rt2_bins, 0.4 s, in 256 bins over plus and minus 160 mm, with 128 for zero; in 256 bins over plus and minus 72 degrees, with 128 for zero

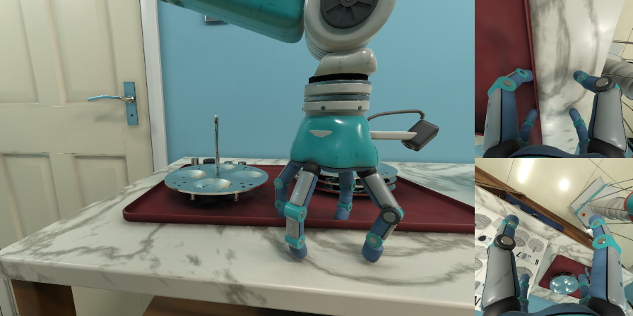R 374 -351 280, -1 0 -100, 0 100 0, 126, tips 0 -73 123, 72 0 123, 0 72 123, -72 0 123. L 399 24 16, 0 0 -100, -45 -89 0, 82, tips 0 47 123, 48 0 123, 0 -48 123, -47 0 123. Base. Head 22 11. Camera 165 35 141, 91 36 -20, 37 -93 0

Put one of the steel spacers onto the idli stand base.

0 139 146 121 131 128 136 40 128 138 128 118 128 128 128 118 128 138 128 128 130 128 135 128 128 128 118 128 117 128 130 128 127 128 126 128 139 128 128 128 128 128 128 128
